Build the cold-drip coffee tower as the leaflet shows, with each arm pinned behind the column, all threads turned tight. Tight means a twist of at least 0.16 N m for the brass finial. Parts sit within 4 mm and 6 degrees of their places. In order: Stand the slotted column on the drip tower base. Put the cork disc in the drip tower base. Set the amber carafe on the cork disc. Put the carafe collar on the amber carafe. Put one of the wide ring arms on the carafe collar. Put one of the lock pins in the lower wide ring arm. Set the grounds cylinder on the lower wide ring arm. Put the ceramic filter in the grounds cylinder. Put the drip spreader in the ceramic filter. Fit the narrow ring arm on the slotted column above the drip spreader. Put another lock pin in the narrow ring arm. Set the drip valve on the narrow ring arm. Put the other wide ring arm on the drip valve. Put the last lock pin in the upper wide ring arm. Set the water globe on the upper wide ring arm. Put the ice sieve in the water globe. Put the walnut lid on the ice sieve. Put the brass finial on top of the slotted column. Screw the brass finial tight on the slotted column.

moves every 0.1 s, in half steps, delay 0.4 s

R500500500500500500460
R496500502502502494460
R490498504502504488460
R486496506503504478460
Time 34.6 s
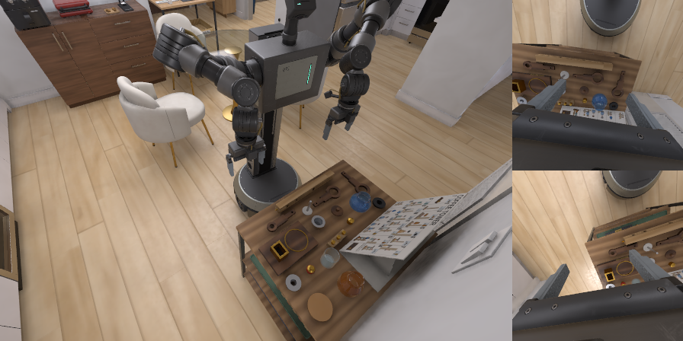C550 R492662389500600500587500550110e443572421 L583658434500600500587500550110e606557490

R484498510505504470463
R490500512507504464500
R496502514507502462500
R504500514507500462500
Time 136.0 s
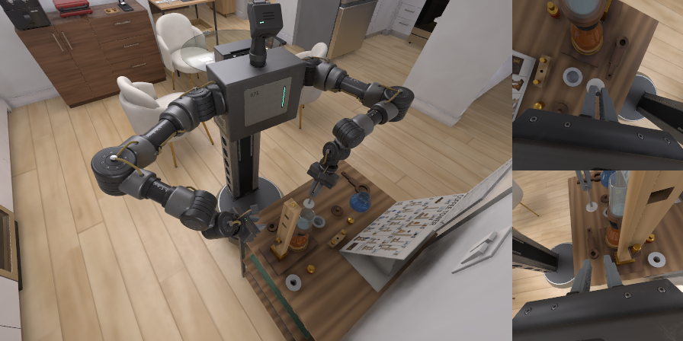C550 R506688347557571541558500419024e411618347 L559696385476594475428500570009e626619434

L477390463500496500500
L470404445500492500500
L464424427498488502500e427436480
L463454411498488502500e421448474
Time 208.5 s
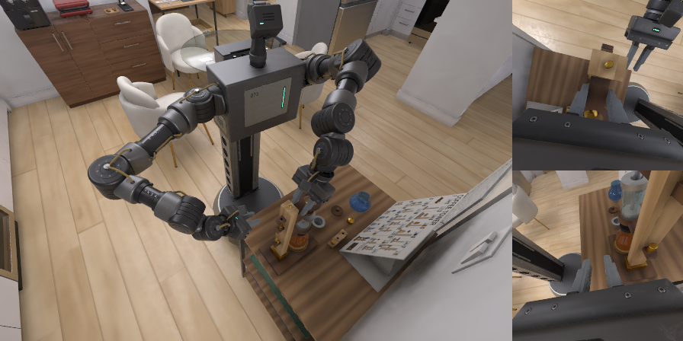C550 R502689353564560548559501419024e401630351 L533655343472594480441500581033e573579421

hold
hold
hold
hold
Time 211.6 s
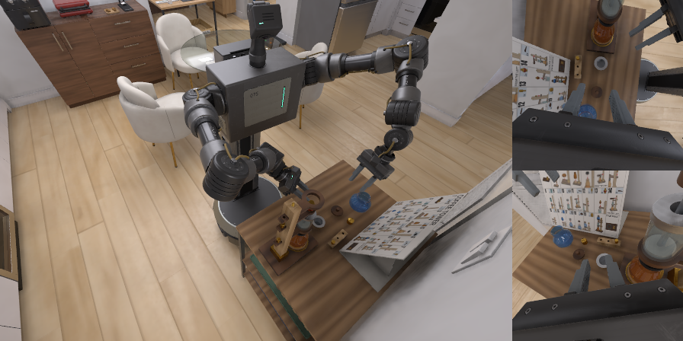C550 R555693379576557469462501408029e486615347 L595675381465592481452499587045e633589455

R556566432500542502500e536588513 L567556532e533552539
R546580427500538500500e518604501 L553546524500498502500
R536588427498534498500e504620496 L539532519498498500500
R524584431498530498500e498612496 L520518511
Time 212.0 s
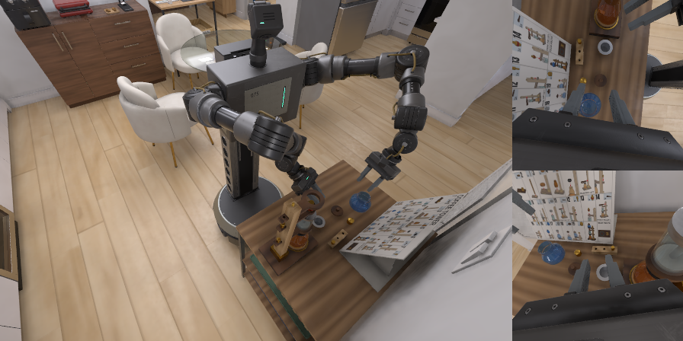C550 R568695373565560452441500420029e510605366 L610686389463591480452500588045e641599462

R518576439498526498500e494602500
R514562450498520500500e496576504
R511550462498514500500e496558506
R505530478500508500500e494538504 L500500500
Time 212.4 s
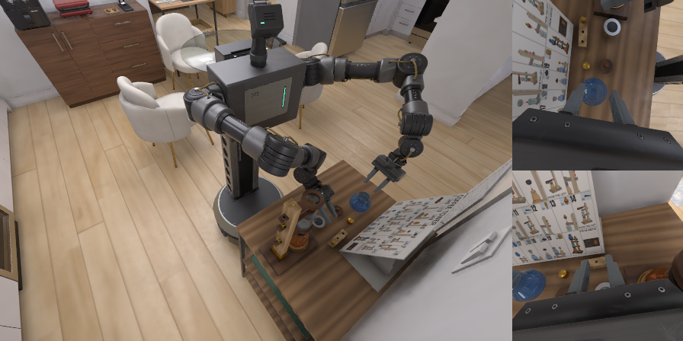C550 R578706361552559438423500436029e515625367 L621695394463590479451500587045e646607468

R500516492
hold
R498502500500500500500
hold
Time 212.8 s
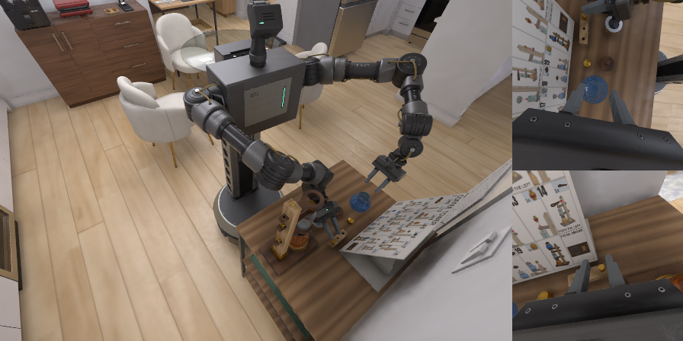C550 R583721349541557429414499450029e515640368 L622697395464591479450500587045e646608469

hold
hold
hold
R498518500
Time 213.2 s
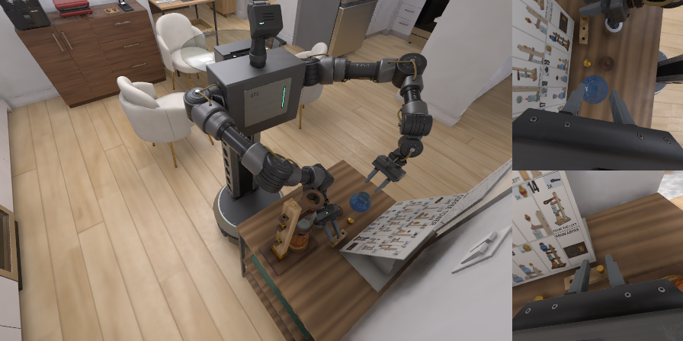C550 R583723348540557428413500451029e515643368 L622697395464591479450500587045e646608469

R500534500e496528504
R500540500502502500500e492536502
R500532500e490532500
R498520500
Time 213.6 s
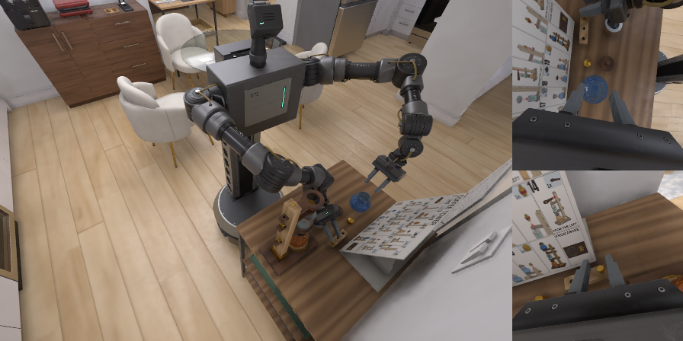C550 R583723348540557428413500451029e515643368 L622697395464591479450500587045e646608469

R498512502500500498479
R500506500
hold
hold
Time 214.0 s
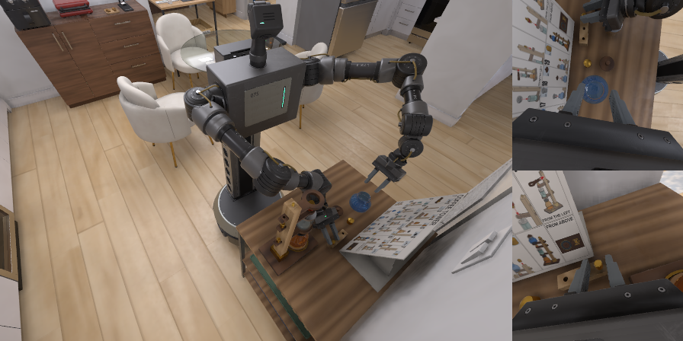C550 R583730348539558428412500452029e514649369 L622697395463591479450500587045e646608469

hold
hold
R500476502
R498450504500498500500
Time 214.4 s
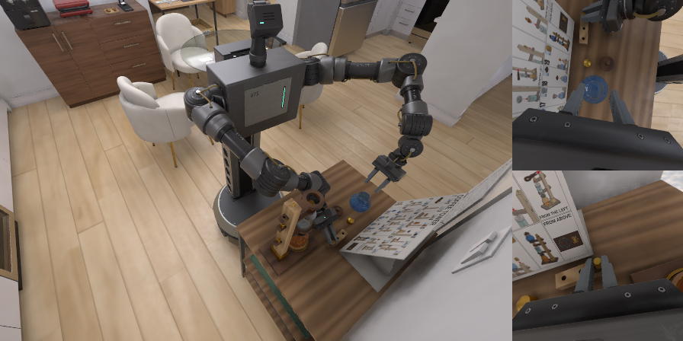C550 R583731348540557428412501452014e513650369 L622697395463591479450500587045e646608469

R496424512500492500500
R495408520500486500500
R493394530500482500500e485430472
R491388536500478502500e487416476
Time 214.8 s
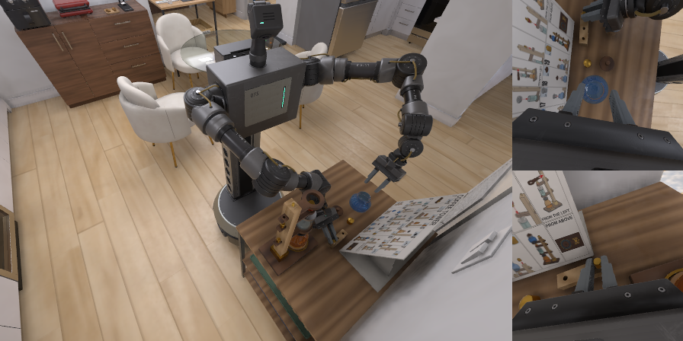C550 R583729348540557429412501452014e513650369 L622697395463591479450500587045e646608469

R493386540500476502500e494390488
R491384540500476500500e500364500
R491382540500478500500e498348514
R487386540500478502500e484366512
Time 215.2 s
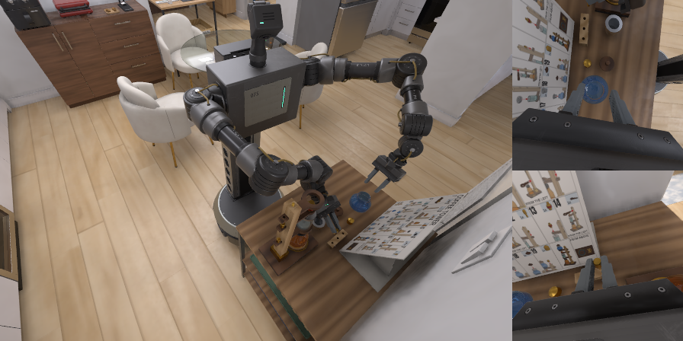C550 R582710353547558433418501443014e510639363 L622697395463591479450500587045e646608469

R489386540500476502500e466388503
R487386540500476500500
R487384538502476500500
R485384536502474500500
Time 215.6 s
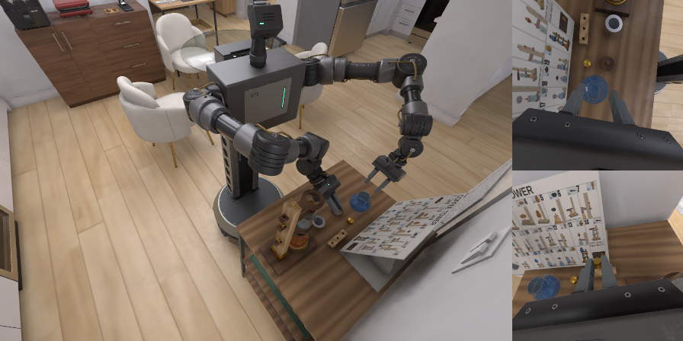C550 R580687361557557441428500430014e509614362 L622697395463591479450500587045e646608469

R479384529500472500500
R473386521500470500500
R462386507500468502500
R454392495502466502500
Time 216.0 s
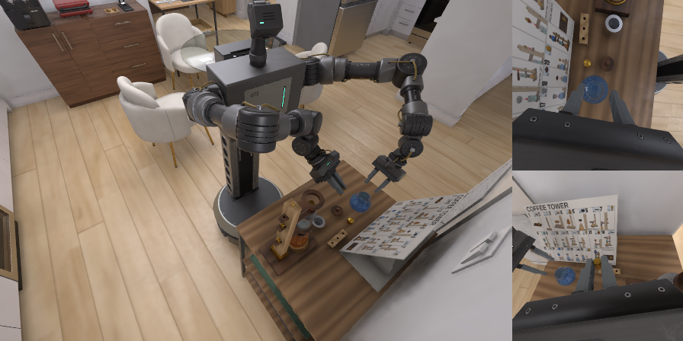C550 R578667368565558450439500421014e500593362 L622697395463591479450500587045e646608469

R443398482502464500500
R437404470500464500500
R431416458500464500500
R428424448500464500500
